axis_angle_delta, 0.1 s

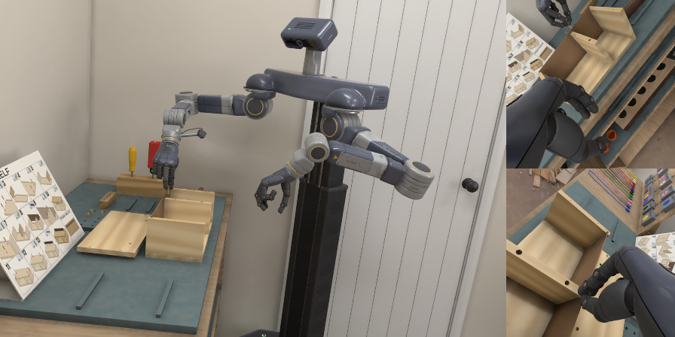R 500 -130 189, 0 -1 -100, 63 77 0, 0, tips 15 38 124, 23 48 125, 7 56 125, -10 40 64, -22 39 57. L 338 211 204, 0 1 -100, -49 87 1, 34, tips 15 -22 125, 24 -71 125, 6 -71 126, -10 -40 66, -22 -39 60. Base. Camera 1301 1229 678, -63 -74 -25, -77 62 10

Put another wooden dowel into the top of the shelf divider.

right position: -3.7 3.9 -0.1; rotation: 0.03 0.05 1.00 9.5; gripper: 0.1; thumb: 0.0 0.1 0.0; index: 0.1 0.4 0.1; middle: 0.0 -0.2 -0.1; ring: 0.0 0.0 0.0; little: 0.0 0.0 0.0
left position: 0.0 0.0 0.0; rotation: -0.40 -0.82 0.41 0.1; gripper: 3.4; thumb: 0.0 0.0 0.0; index: 0.0 0.0 0.0; middle: 0.0 0.0 0.0; ring: 0.0 0.0 0.0; little: 0.0 0.0 0.0
base: 0.0 0.0 0.0
